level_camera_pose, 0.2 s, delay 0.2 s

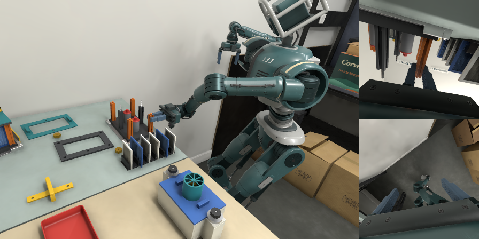R 345 397 1490, 0 100 0, 96 0 29, 110. L -69 521 910, -80 -3 -60, 60 0 -80, 17. Base. Camera 613, 5 49 87, 99 -11 0
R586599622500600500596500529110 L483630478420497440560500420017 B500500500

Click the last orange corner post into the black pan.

L483630478420500440560500420030
